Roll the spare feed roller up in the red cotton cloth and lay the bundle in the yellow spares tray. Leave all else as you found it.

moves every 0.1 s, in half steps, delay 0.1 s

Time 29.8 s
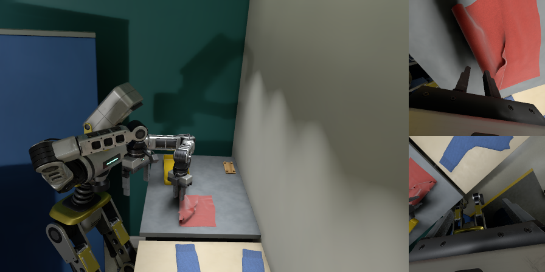C522 R450662515500600500458500409110e386621484 L485719592500600500582500442030e490678663

L500500500500500500500
L500502500
L496514499
L491528498
L493534500
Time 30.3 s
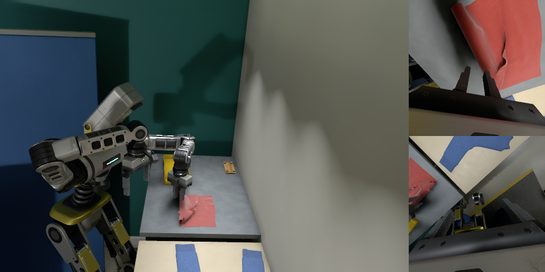C522 R449662515500600500458500409110e386621484 L484722592500600500582500442030e490679663

L500530500
L516518502e498498506
L538506503
L556504504
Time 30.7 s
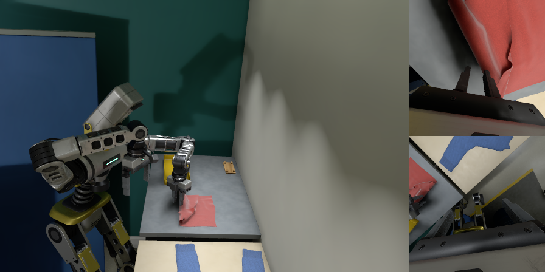C522 R449662515500600500458500409110e386621483 L486726592500600499582499442030e490680664

L569504504
L579504504
L586506504
L591504505
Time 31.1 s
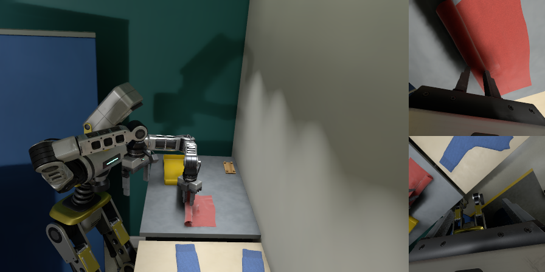C522 R449662515500600500458500409110e386621483 L504725593500600500582500442030e490679663

L590504506
L572492506
L546478504
L496466499
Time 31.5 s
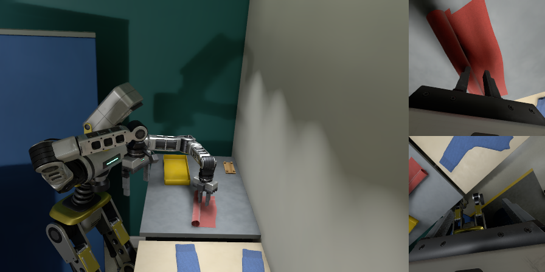C522 R450662515500600500458500409110e386621483 L518724594499600500582500442030e491678660

L448470496
L422482498
L422494498e496496512
L451500499
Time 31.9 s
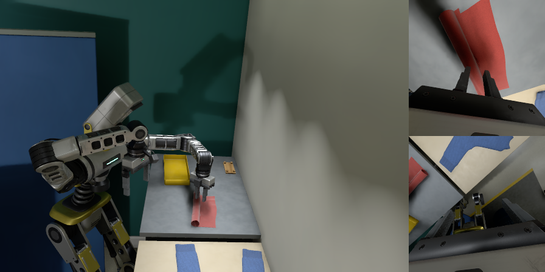C522 R449662515500600500458500409110e386621484 L505719593500600500582499442030e490677663

L481500499
hold
hold
L483512500
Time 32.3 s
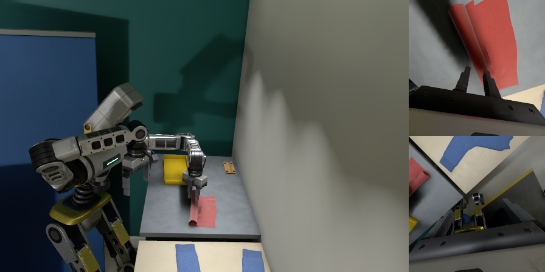C522 R449662515500600500458500409110e386621484 L503719593500600500582500442030e490677663

L467524498
L471532499
L490532500
L516522502
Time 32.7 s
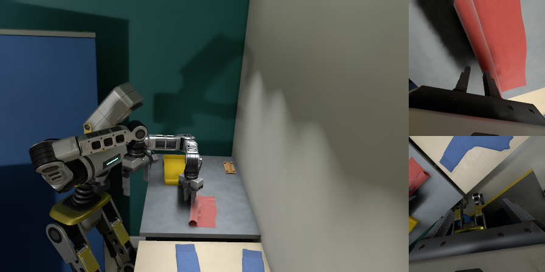C522 R449662515500600500458500409110e386621484 L498725593500600500582500442030e490679664

L537508500
L556506501
L569506504
L580506506
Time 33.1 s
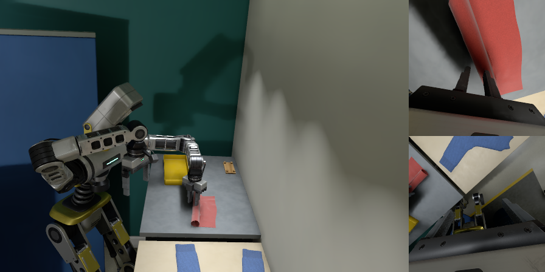C522 R449662515500600500458500409110e386621484 L508726593500600499582499442030e490679663

L585504506
L590506506
L590504506
L575492506
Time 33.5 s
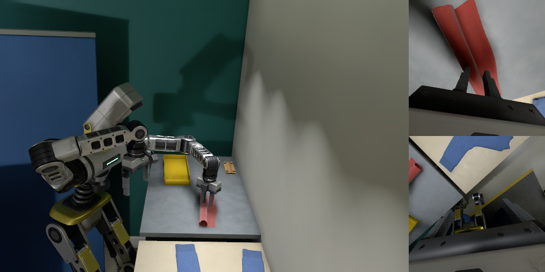C522 R449662515500600500458500409110e386621484 L526725594499600500582500442030e492679657

L550478502501498498500e507478478
L513468499500486497500
L481470499500474497500
L456484500500468500500
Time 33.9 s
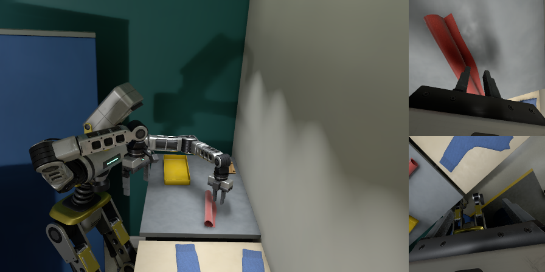C522 R449662515500600500458500409110e386621483 L531721594500600500586500448030e493675655

L441492499500466500500
L435498497500466500500
L441500496500470500500
L464502498500482500500
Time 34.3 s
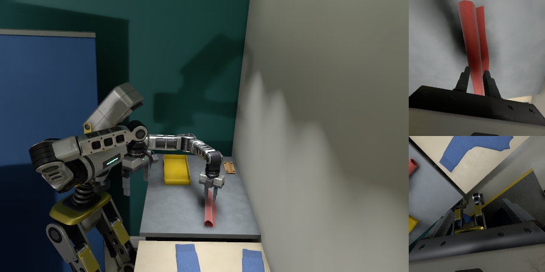C522 R449662515500600500458500409110e386621483 L518719594501600500596499473030e491676660

hold
hold
L500500500
L498500499500498503500
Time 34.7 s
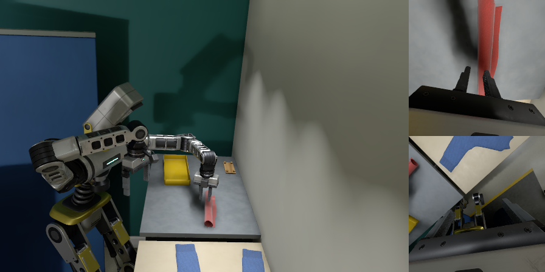C522 R450662515500600500458500409110e386621483 L516720594501600500597499475030e491677661

L493504500499488502500
L488508499500478500518
L486512499500472500500
L486516499500472500500
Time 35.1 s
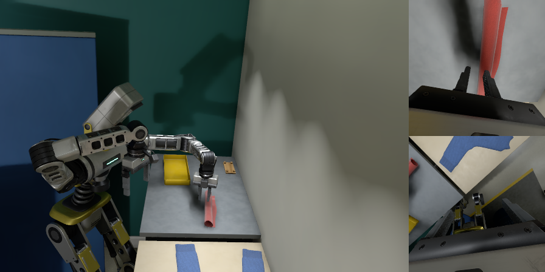C522 R449662515500600500458500409110e386621483 L514721594500600500599500489048e491678661

L488526499500480500500
L496530499500488500500
L516522502
L535508503
